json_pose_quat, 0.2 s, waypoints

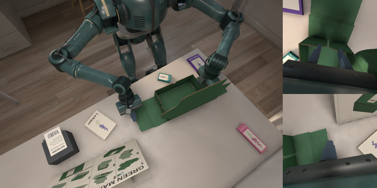R 549 -275 67, 47 1 -88, 3 -100 1, 0. L 532 116 81, 1 0 -100, 100 2 1, 49. Base. Camera 774 -314 836, -39 15 -91, 39 92 -2
{"right": {"position": [0.549, -0.275, 0.067], "rotation": [0.001, -0.970, -0.016, -0.244], "gripper": 0.000}, "left": {"position": [0.532, 0.116, 0.081], "rotation": [0.004, 0.700, 0.714, 0.005], "gripper": 0.049}, "base": [0.000, 0.000, 0.000]}

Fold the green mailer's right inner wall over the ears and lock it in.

{"right": {"position": [0.551, -0.288, 0.032], "rotation": [0.001, -0.970, -0.016, -0.243]}, "left": {"position": [0.533, 0.117, 0.068], "rotation": [-0.001, 0.700, 0.714, 0.002], "gripper": 0.050}}
